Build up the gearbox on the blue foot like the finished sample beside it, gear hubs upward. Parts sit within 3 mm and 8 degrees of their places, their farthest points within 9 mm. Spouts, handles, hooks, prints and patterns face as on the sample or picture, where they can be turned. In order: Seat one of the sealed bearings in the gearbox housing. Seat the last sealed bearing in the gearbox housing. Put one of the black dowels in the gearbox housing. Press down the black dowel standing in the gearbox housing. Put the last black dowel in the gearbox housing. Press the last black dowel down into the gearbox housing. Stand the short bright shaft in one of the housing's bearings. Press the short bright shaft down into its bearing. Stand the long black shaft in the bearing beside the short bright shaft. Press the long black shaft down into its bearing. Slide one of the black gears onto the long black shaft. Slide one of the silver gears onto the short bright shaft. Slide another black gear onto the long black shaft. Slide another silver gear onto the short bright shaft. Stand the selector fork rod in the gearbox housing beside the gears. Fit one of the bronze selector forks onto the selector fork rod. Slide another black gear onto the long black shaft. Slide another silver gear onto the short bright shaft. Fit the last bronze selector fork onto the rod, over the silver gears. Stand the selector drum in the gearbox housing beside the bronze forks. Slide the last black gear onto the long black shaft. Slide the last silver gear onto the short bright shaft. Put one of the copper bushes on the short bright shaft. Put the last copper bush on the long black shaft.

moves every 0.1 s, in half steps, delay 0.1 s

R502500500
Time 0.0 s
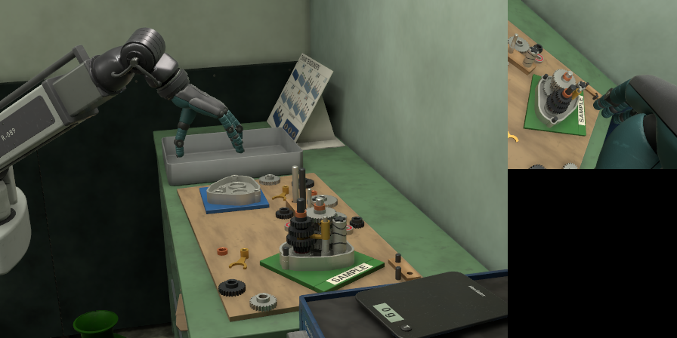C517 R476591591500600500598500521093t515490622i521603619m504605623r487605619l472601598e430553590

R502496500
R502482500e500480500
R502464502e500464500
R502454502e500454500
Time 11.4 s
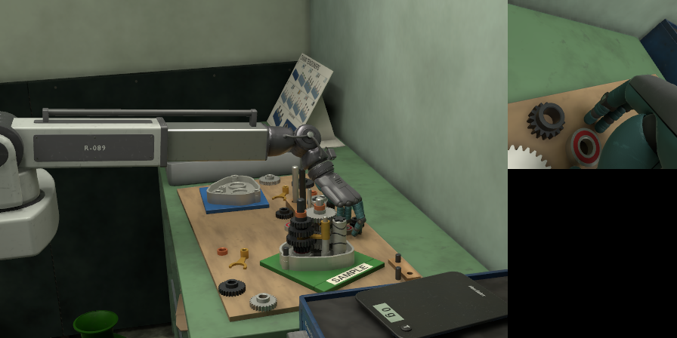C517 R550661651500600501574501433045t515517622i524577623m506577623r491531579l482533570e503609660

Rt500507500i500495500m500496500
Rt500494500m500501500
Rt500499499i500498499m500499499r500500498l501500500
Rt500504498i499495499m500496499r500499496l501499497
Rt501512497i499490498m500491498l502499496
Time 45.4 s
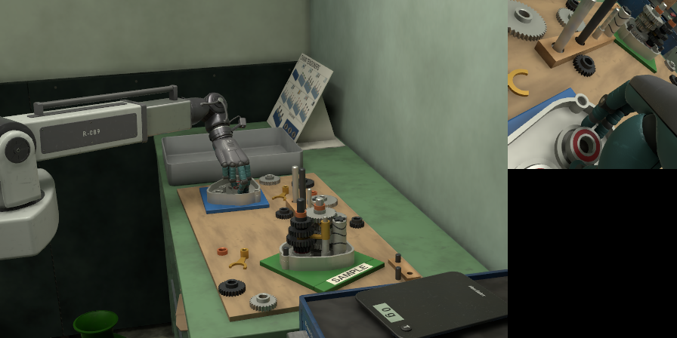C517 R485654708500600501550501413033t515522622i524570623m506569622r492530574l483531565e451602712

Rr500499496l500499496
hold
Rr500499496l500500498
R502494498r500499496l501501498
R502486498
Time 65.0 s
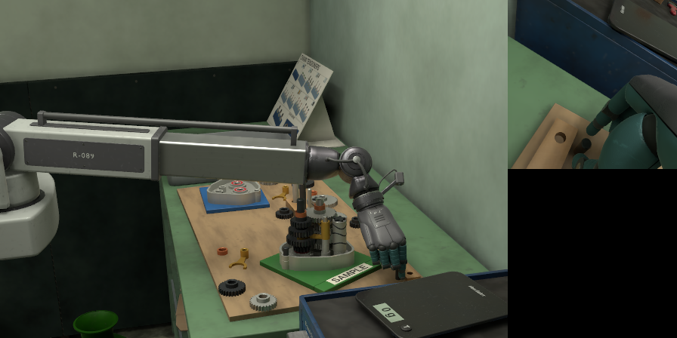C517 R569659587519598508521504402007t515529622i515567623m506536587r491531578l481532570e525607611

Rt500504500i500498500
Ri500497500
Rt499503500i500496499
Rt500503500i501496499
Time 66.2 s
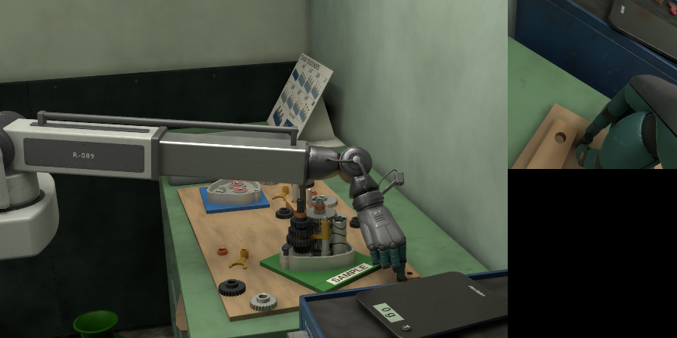C517 R569658587519598508521504402000t515539622i515565623m506536587r491531578l481532570e525607611

Rt500501499i500501500
Rt500507497i500497500m500499498r500500498l501500499
Rt501512494i501491498m500498496r501499496l502499496
Rt501514494i502486497m500498496
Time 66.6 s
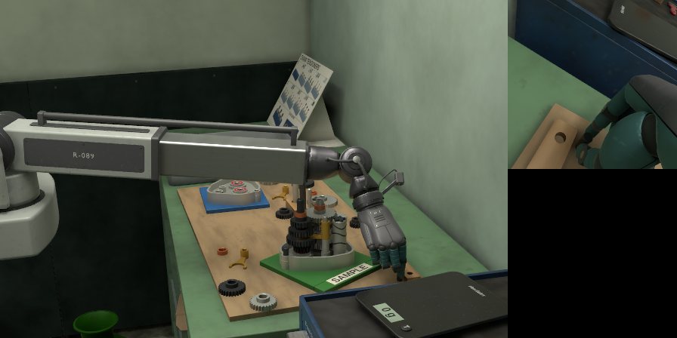C517 R569658587519598508521504402000t516540622i516564622m506537587r491531578l482532570e525607611

Rm500498496r500499496l502500496
Ri502487497m500498496r500499496l502500496
Rt501515494i502486496m500498496r500499496
Rt501516493m500498496r500499496l501499496
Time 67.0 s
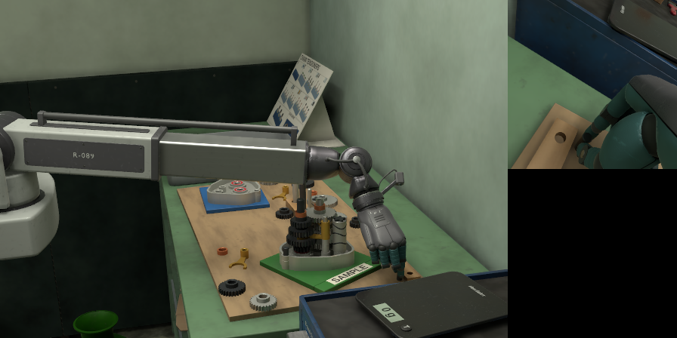C517 R569659587519598508521504402000t516541621i516561622m506535584r492530573l483531564e525607611

Rt501517493i502486496m500498496r500499496l500499496
R500486500m500499496r500499496
R500464502t502517493m501499496r500499496l500500497
R497436508m501499496r500499496
R489416517
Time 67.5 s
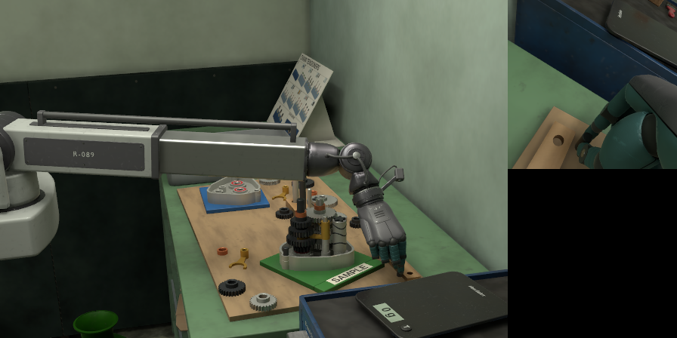C517 R569655587520598508521504402000t516541621i516562622m506535580r492529569l483530559e525604611

R480408534t501516493i502485496m500499496r500500496l500501498
R468418553
R457438569500502500500m500499496
R450460580i503484496m500499496r500501497
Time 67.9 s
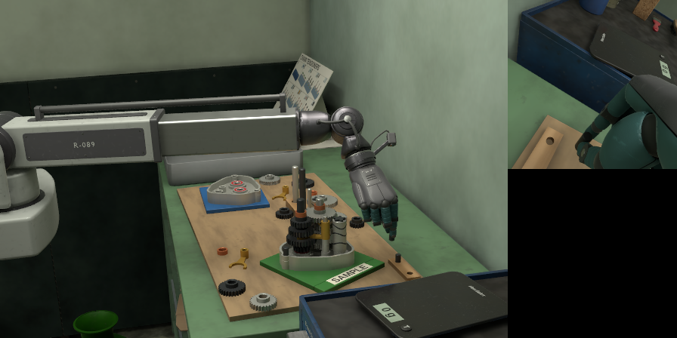C517 R564636594520598508521503402000t516542621i516562622m507534578r492528565l483531557e520588617

R446476588500502500500
R445490592m500499496
R443496593500504502500t502516493m500499496
R445498590
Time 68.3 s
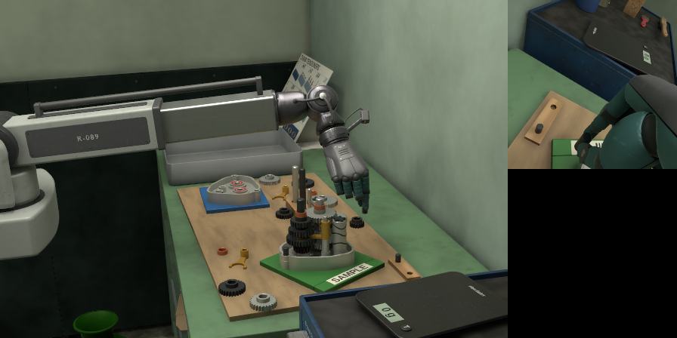C517 R552630613520598507520503402000t515541622i517561622m507533574r492529564l483532556e509583634

R443498593
R443498593500502500500
R443498593
R445498590502502502500
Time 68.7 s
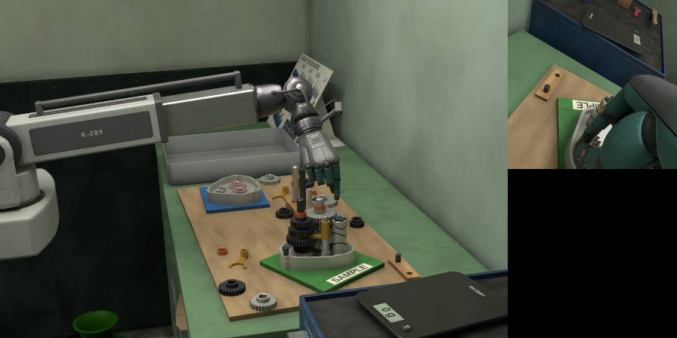C517 R539629633521598506517503402000t515541622i517561622m507533571r492529563l483532556e497583651

R445496592502504502500
R445496592
R445498592500502502500
R445498592t504516493m500500499
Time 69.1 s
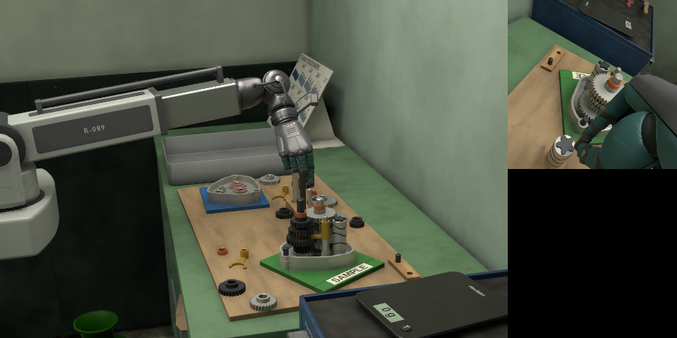C517 R527628653521598506515503401000t515541622i517561622m507533571r492529563l483532556e486582668

R445498590500502502500
R445498590
R445496592502502500500
R445496592
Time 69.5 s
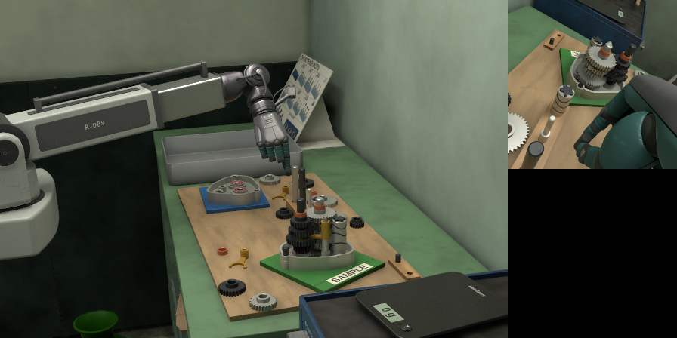C517 R514628674520598505514502401000t516541622i517561622m507533570r492529563l483532556e475581686

R445504592502502502500
R446518588500504502500
R454540578
R464566561
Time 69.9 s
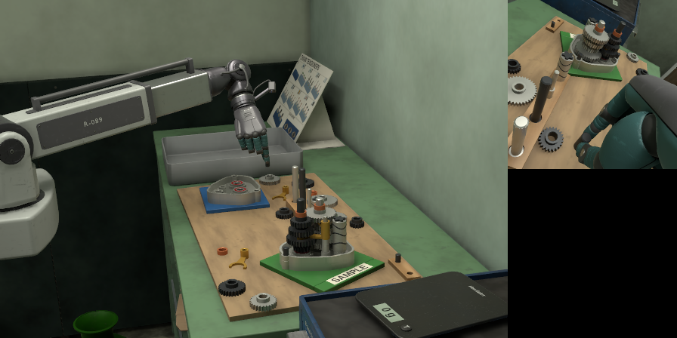C517 R501629694521598505512503401000t516541622i517561622m507533570r492529563l483532556e465582703

R479574538502500502500
R491564517
R498542504
R502520498
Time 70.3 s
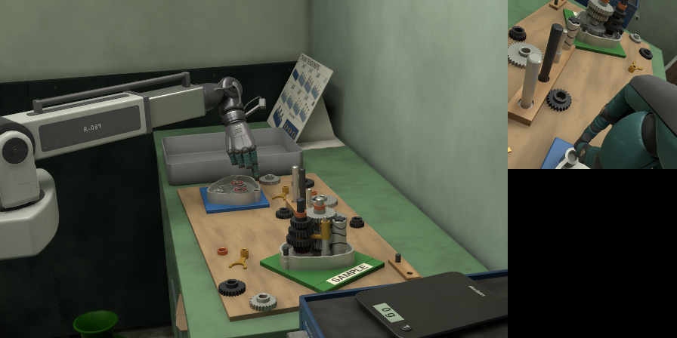C517 R496643703521598505511503401000t516541622i517561622m507533570r492529563l483532556e460594711

hold
hold
hold
hold
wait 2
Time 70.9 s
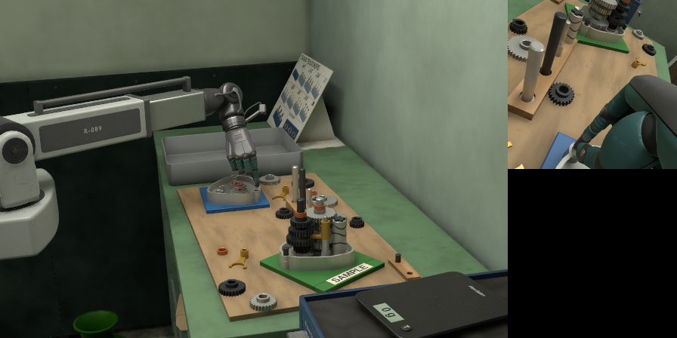C517 R496645703520598506511503401000t516541622i517561622m507533570r492529563l483532556e461596711

hold
R500508498498500500500
R498516500494500498500
R498516500
R500514498
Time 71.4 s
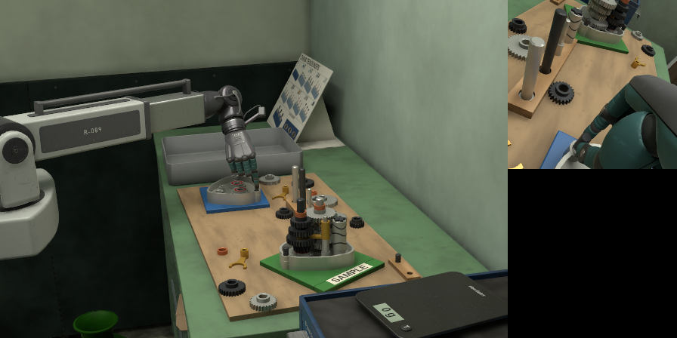C517 R495647703521598503511501401000t516541622i517561622m507533570r492529563l483532556e460598712

hold
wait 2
Rt503513495i501489497r500500499
Rt501504498i500496499r500500499
Rt500499500i500501500r499500500
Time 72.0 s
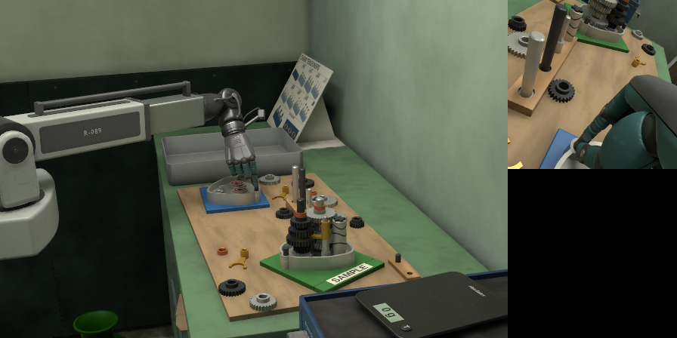C517 R495649703521598503511500401000t516541622i517561622m507533570r492529563l483532556e460599712

Rr499500500
Ri500501500r500500499
Rt500499500i500501500r500500499
Rt500497500i500503501m500500501r500500501l500500501
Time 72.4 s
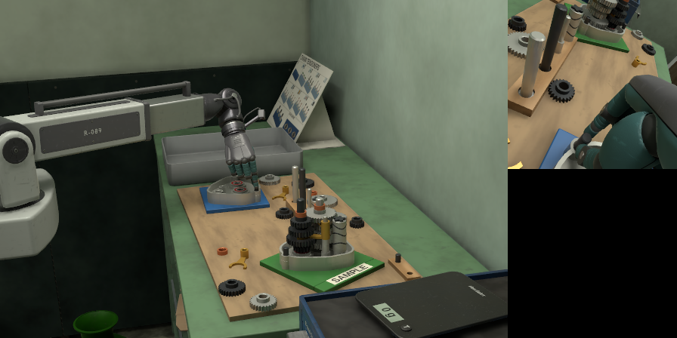C517 R495649703521598503511500401000t516539622i517563622m507533570r492529564l483531556e460599712

Rt500492500i499505501m500501506r500500503l500499504
Ri499503500m500502509r500501506l500499507
Rt499495500i498501500m500502509l500500506
Ri499498500r500499506l500501508
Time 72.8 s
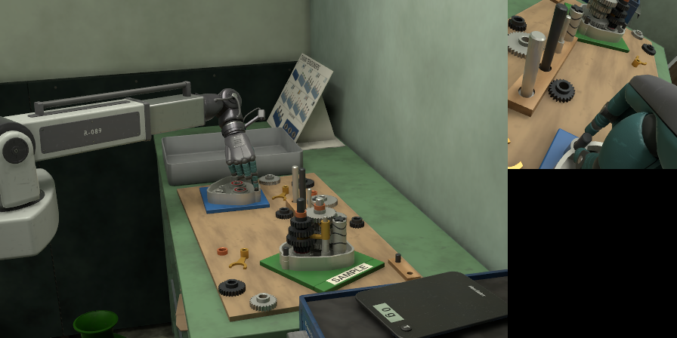C517 R495649703521598503511500401002t516533622i516567623m507533575r492529567l482531559e460599712

Rm500501503r499501507
Ri500498500m500501503r499502507l500501505
Rm500501506
Rl500501502
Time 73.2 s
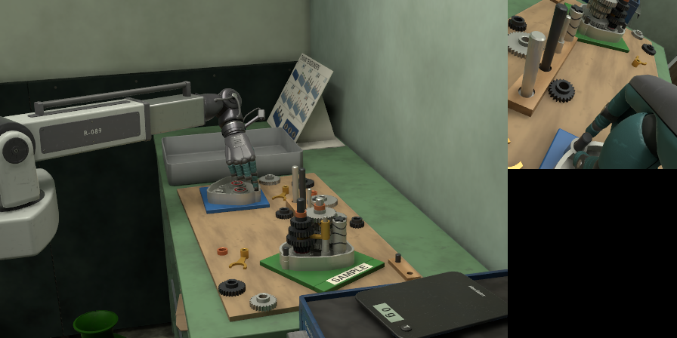C517 R495649703521598503511500401004t515531622i515565623m507535581r492530575l482531567e460599712

R502496498l500501503
R502478498
R502462500
R510466505501500508500
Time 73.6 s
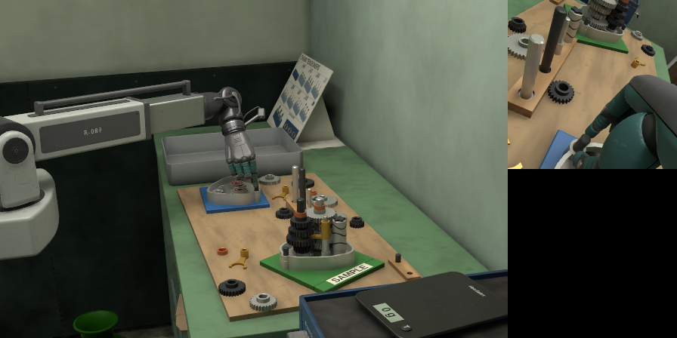C517 R495647703521598503511501401004t515531622i515564623m507536586r491532578l482532569e460598712

R523478512501500514500
R536496519500500522500
R542512523500500528500
R535528517502500522500
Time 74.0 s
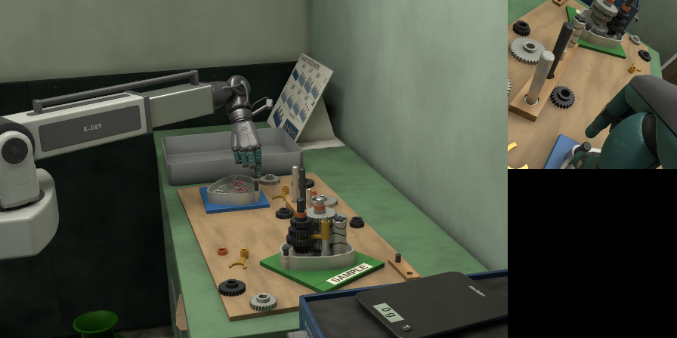C517 R499642706511599503511502401004t515531622i515564623m507536586r491532578l482532570e468592715

R521540508501500512500
R508546503500500506500
R502544500
R500536498
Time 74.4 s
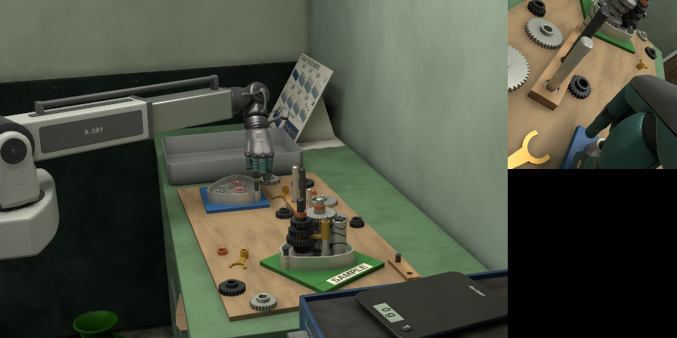C517 R503650709500600503511503401004t515531622i515564623m507536586r491532578l482532570e478598718

R500524498
R500518498
R500520498
R502522498
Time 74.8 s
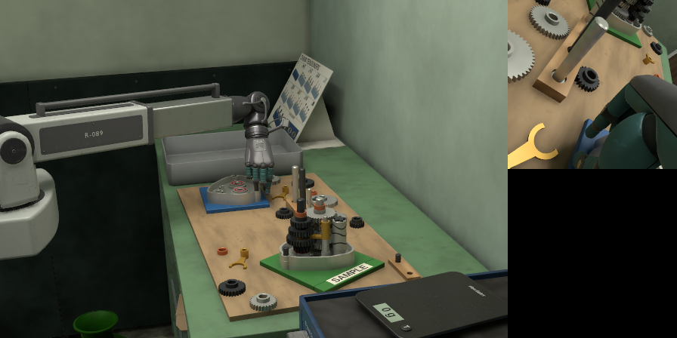C517 R503656708499600503511503401004t515531622i515564623m507536586r491532578l482532570e478603718

R502522498
R502528500
R500534500
R500536502r500500501
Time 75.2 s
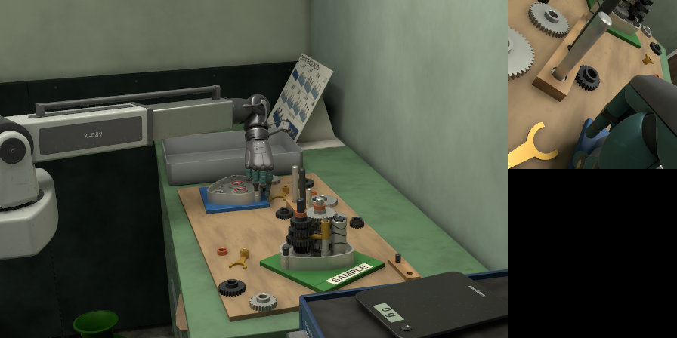C517 R503657708498600501511502401004t515531622i515564623m507536586r491531577l482532570e479605719

hold
R504502500500500500500r500501502
R504502500502500498500
hold
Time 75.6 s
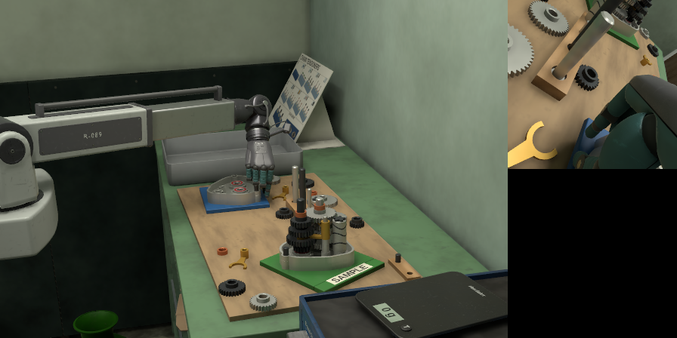C517 R503657708495600499511499401004t515531622i515564623m507536586r491531578l481532570e480605720

hold
Rr500501500
R500498498504500498500
R502492500506500496500
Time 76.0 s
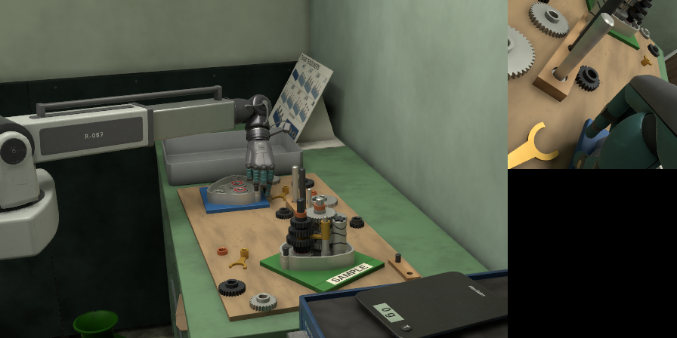C517 R503657708497600500511500401004t515531622i515564623m507536586r491531578l481532570e479605719

R502480502506500496500
R502470500504500498500
R502472498r500499499
R502484498
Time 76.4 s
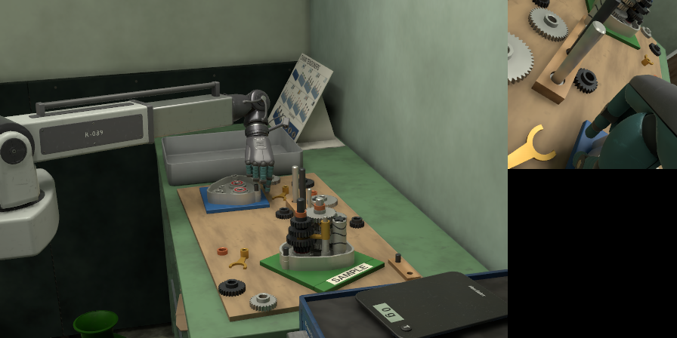C517 R503653708499600503511503401004t515531622i515564623m507536586r491532579l482533570e478601718

hold
hold
R502478498t500499500i500501500
R504450496500498500500t500496500i500504500
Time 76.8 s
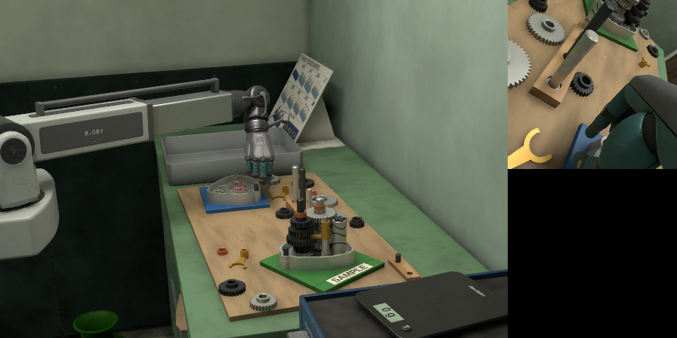C517 R503651708499600503511503401004t515531622i515564623m507536586r491531578l482533570e478599718

R507424489500496500500
R513408481500492500500
R522406468500486500500
R532414451500480500500t500499500
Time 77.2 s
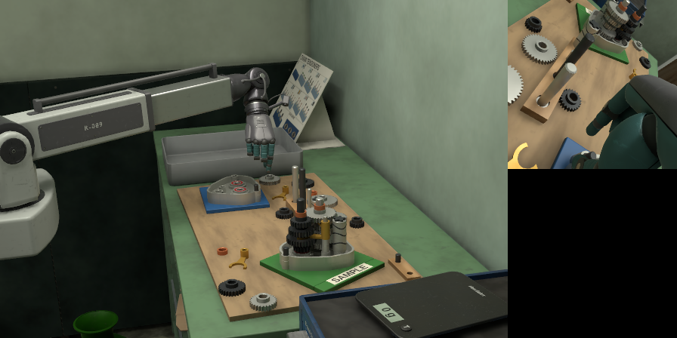C517 R505636707499600503514503401009t515527622i515568623m507536586r491531578l482533570e478586716

R545436432500474500500
R554458420500468500500
R558482413500464500500
R560502411500462498500
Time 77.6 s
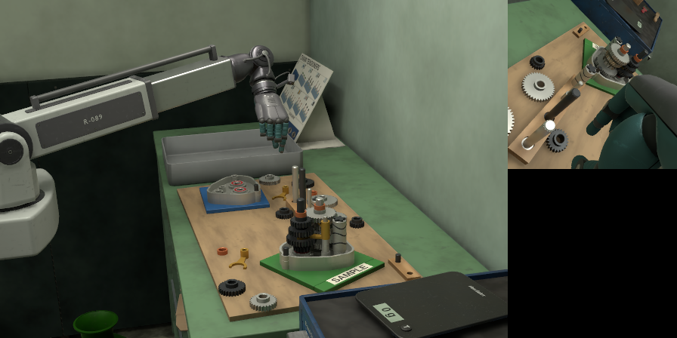C517 R513621693498600503533504406010t515527622i515568623m507536586r491531578l482533570e482573703

R560518411500462498500
R558528411500464498500
R558532411500464498500
R560536411500462500500
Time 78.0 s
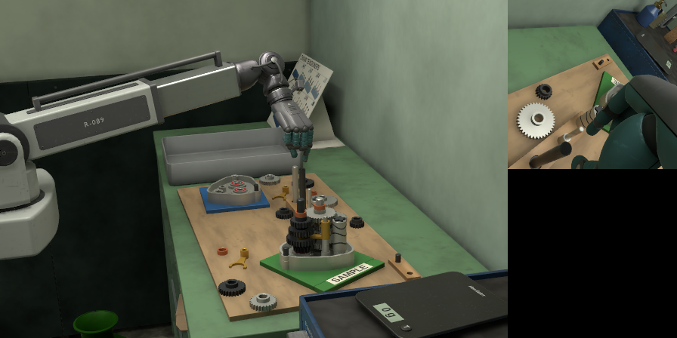C517 R526624675498600503558504418010t515527622i515568623m507536586r491531578l482533570e486576683

R560536411500462500500
R558534411500464498500
R558534413500464498500
R558534413500464498500
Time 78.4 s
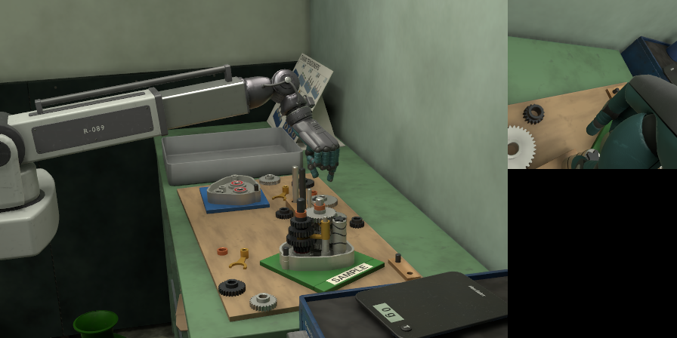C517 R538631656496600502578504438010t515527622i515568623m507536586r491531578l482533570e493582662

R558534413502464498500
R558536413502464498500
R558536413500464498500
R560536413500464500500
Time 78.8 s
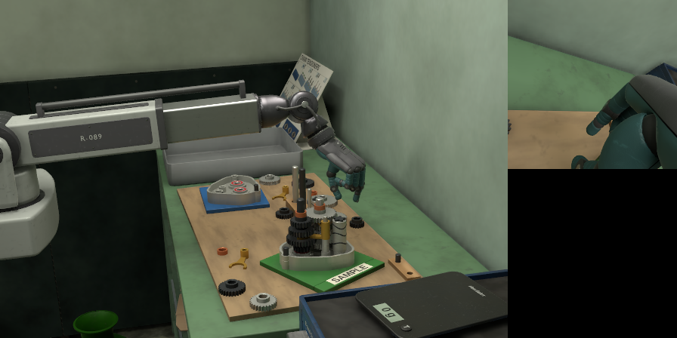C517 R551638637496600501592504461010t515527622i515568623m507536586r491531578l482533570e501588640

R560536411500464500500
R558534411502462498500
R554532418502464498500
R554532420500466500500
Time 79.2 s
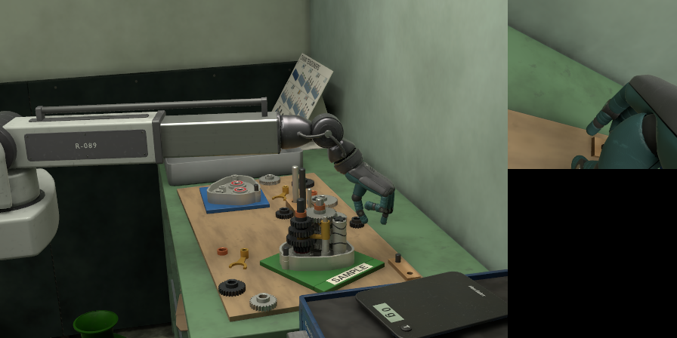C517 R563645619496600500599504488010t515527622i515568623m507536586r491531578l482533570e513594618

R545526434500472500500
R531518454500482498500
R514510477500490498500
R505504492
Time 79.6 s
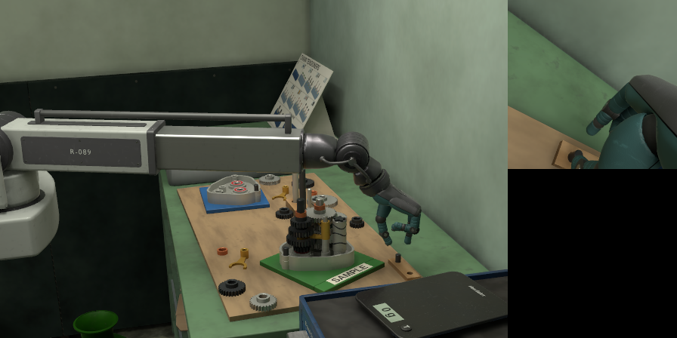C517 R573650604496600499600504509010t515527622i515568623m507536586r491531578l482533570e523599601

hold
hold
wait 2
R500500502
R498500504
